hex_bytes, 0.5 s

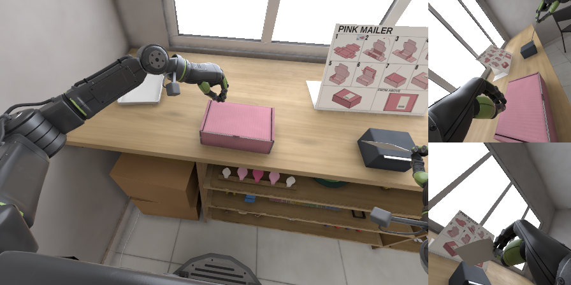R 452 371 247, 37 46 81, 19 -89 42, 0, tips 16 39 123, 23 51 124, 6 49 125, -10 43 56, -22 42 51. L 15 411 482, 33 94 10, -89 34 -29, 0, tips 15 -44 124, 24 -53 125, 6 -52 126, -10 -41 60, -21 -41 55. Base. Head 8 53. Camera 1372, 0 80 60, 100 0 0

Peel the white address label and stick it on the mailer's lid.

D748137E7800800800FFF800800800800800800800800800800800800800800800800800800800800800FFF800800800800800800800800800800800800800800800800800800800800
